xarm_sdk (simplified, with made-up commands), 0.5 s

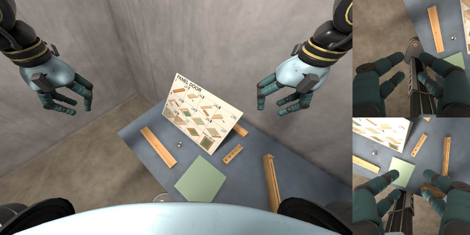R 358 -269 451, 0 0 -100, -34 -94 0, 36, tips 19 -26 131, 19 26 131, -19 26 131, -19 -26 131. L 357 271 451, 0 0 -100, 34 -94 0, 22, tips 19 19 131, 19 -19 131, -19 -19 131, -19 19 131. Base. Head 0 55. Camera 125 -1 721, 57 0 -82, 0 -100 0
right.set_servo_cartesian([358.3, -268.7, 450.6, 180.0, -0.2, -20.0])
right.set_gripper_position(272)
right.move_thumb(18.5, -26.0, 131.2)
right.move_index(18.6, 26.0, 131.3)
right.move_middle(-18.6, 26.0, 130.9)
right.move_ring(-18.6, -25.9, 131.0)
left.set_servo_cartesian([357.4, 270.5, 451.4, 180.0, -0.1, 20.1])
left.set_gripper_position(166)
left.move_thumb(18.5, 19.3, 130.7)
left.move_index(18.6, -18.7, 130.9)
left.move_middle(-18.6, -18.7, 130.8)
left.move_ring(-18.6, 18.8, 130.6)
base.move(0.0, 0.0, 0.0)
head.move(-0.1, 55.1)

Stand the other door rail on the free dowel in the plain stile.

right.set_servo_cartesian([395.3, -303.6, 387.5, 179.9, 0.0, -41.7])
right.set_gripper_position(548)
right.move_thumb(18.5, -44.1, 131.2)
right.move_index(18.6, 44.1, 131.3)
right.move_middle(-18.6, 44.1, 130.9)
right.move_ring(-18.6, -44.9, 131.0)
left.set_servo_cartesian([357.4, 271.2, 451.3, 180.0, -0.1, 20.1])
left.set_gripper_position(169)
left.move_index(18.6, -18.8, 130.9)
left.move_middle(-18.6, -18.0, 130.8)
left.move_ring(-18.6, 18.4, 130.7)
base.move(-0.1, 0.1, 0.0)
head.move(0.1, 55.1)
